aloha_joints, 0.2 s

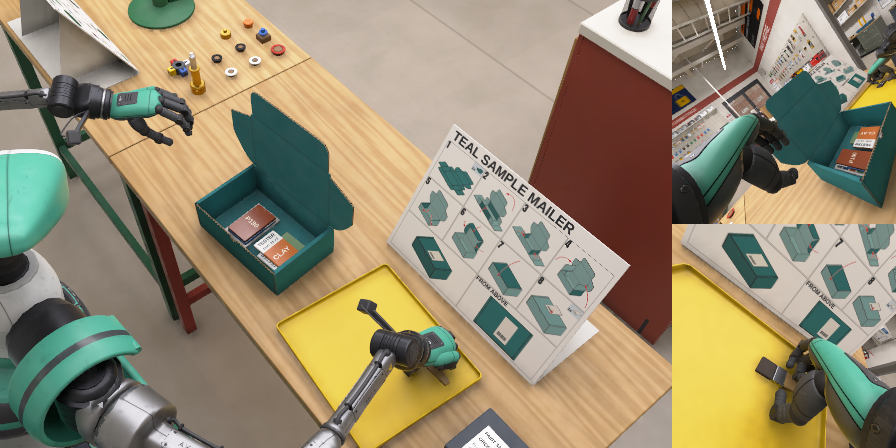R joints 94 79 -94 93 68 -45 33, 579 -450 819, 1 0 -100, 99 -15 1, 21, tips 16 22 106, 17 72 107, 6 44 74, -10 40 66, -22 39 60. L joints 89 91 -69 135 85 -25 11, 490 174 1036, 44 -35 -82, -64 52 -57, 37, tips 15 -21 124, 21 -73 125, 4 -73 125, -12 -73 121, -27 -75 109. Torso joints 182. Base. Camera 20 -780 2048, 42 44 -79, 72 -69 0
[1.551, 1.589, -1.197, 2.350, 1.485, -0.434, 0.198, 0.38, 0.015, -0.021, 0.124, 0.021, -0.073, 0.125, 0.004, -0.073, 0.125, -0.012, -0.073, 0.121, -0.027, -0.075, 0.109, 1.642, 1.372, -1.646, 1.624, 1.182, -0.781, 0.584, 0.22, 0.016, 0.022, 0.106, 0.017, 0.072, 0.107, 0.006, 0.044, 0.074, -0.010, 0.040, 0.066, -0.022, 0.039, 0.060, 0.182, 0.000, 0.000, 0.000]

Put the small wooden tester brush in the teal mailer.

[1.551, 1.586, -1.196, 2.348, 1.483, -0.435, 0.200, 0.39, 0.015, -0.021, 0.124, 0.021, -0.073, 0.125, 0.004, -0.073, 0.125, -0.012, -0.073, 0.121, -0.027, -0.075, 0.109, 1.640, 1.370, -1.648, 1.621, 1.182, -0.779, 0.583, 0.15, 0.017, 0.027, 0.107, 0.018, 0.068, 0.108, 0.006, 0.044, 0.074, -0.010, 0.040, 0.066, -0.021, 0.039, 0.060, 0.182, 0.000, 0.000, 0.000]
